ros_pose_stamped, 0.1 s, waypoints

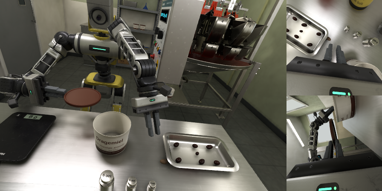R 495 -54 1028, 7 100 0, 0 0 -100, 9. L 645 300 1015, 45 27 -85, 37 -92 -10, 14. Camera 1008 204 1355, -86 10 -50, 2 99 15
right_pose: {position: {x: 0.4951, y: -0.0543, z: 1.0282}, orientation: {x: -0.706, y: 0.026, z: -0.025, w: 0.708}}
right_gripper: {position: 0.0085}
left_pose: {position: {x: 0.6453, y: 0.2998, z: 1.0150}, orientation: {x: -0.947, y: -0.170, z: -0.254, w: 0.096}}
left_gripper: {position: 0.0139}

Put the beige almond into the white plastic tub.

right_pose: {position: {x: 0.4947, y: -0.0543, z: 1.0285}, orientation: {x: -0.706, y: 0.026, z: -0.025, w: 0.707}}
right_gripper: {position: 0.0056}
left_pose: {position: {x: 0.6479, y: 0.3021, z: 1.0139}, orientation: {x: -0.937, y: -0.208, z: -0.261, w: 0.105}}
